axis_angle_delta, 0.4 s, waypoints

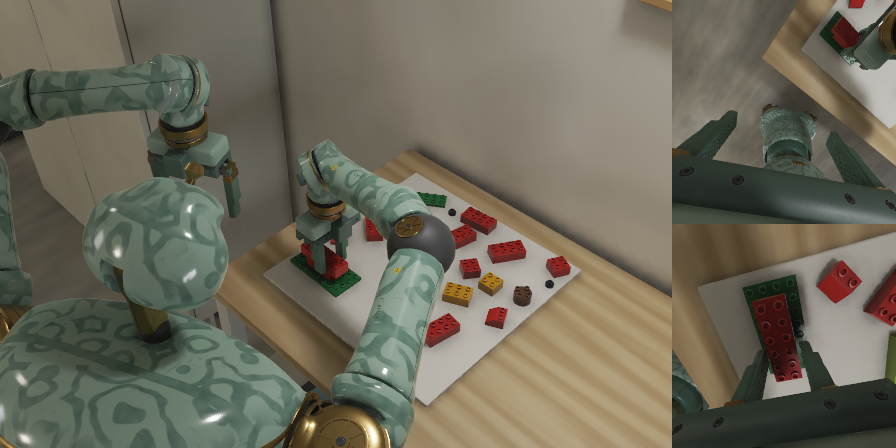R 621 -10 811, -1 0 -100, 90 -43 -1, 40. L 467 135 1036, 0 0 -100, 0 -100 0, 110. Base. Camera -300 -442 1822, 67 31 -67, 38 -92 -4

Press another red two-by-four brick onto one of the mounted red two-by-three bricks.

right position: 0.0 0.0 0.3; rotation: 0.52 0.85 0.06 0.3
left position: 0.0 0.0 0.1; rotation: 0.19 -0.98 0.02 0.1
base: 0.0 0.0 0.0
